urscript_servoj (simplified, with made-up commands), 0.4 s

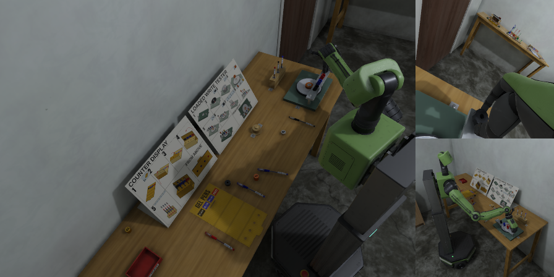R joints 34 38 70 -90 59, 548 -554 96, 0 0 -100, 23 -97 0, 13, tips 15 25 125, 16 62 126, 7 45 69, -10 41 61. Torso joints 689. Base. Camera -174 675 1294, 53 -29 -80, -60 -79 -11
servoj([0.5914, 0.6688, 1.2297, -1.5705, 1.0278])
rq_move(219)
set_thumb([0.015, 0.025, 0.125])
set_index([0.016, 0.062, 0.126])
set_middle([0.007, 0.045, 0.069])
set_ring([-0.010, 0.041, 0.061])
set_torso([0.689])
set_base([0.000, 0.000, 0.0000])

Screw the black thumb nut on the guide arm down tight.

servoj([0.5932, 0.6685, 1.2287, -1.5707, 1.0278])
rq_move(202)
set_thumb([0.013, 0.021, 0.125])
set_index([0.019, 0.068, 0.126])
set_base([0.000, 0.000, 0.0001])
